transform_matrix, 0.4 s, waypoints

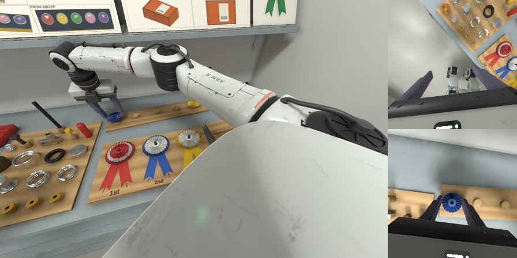R 683 -194 45, 20 -14 -97, -61 -79 -1, 63. L 382 198 247, 0 0 -100, 30 -95 0, 128. Base. Head -52 46. Camera 120 -63 414, 43 -55 -72, -78 -62 0
right matrix: 0.769 -0.609 0.195 0.683 -0.592 -0.793 -0.142 -0.194 0.242 -0.006 -0.970 0.045; gripper: 0.063
left matrix: 0.953 0.303 -0.003 0.382 0.303 -0.953 -0.004 0.198 -0.004 0.003 -1.000 0.247; gripper: 0.128
base: 0.000 0.000 0.000
head: -0.902 0.801

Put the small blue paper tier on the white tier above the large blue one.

right matrix: 0.771 -0.609 0.187 0.625 -0.591 -0.793 -0.148 -0.201 0.239 0.003 -0.971 0.075; gripper: 0.059
left matrix: 0.955 0.296 -0.001 0.381 0.296 -0.955 0.003 0.199 0.000 -0.003 -1.000 0.247
head: -0.901 0.800
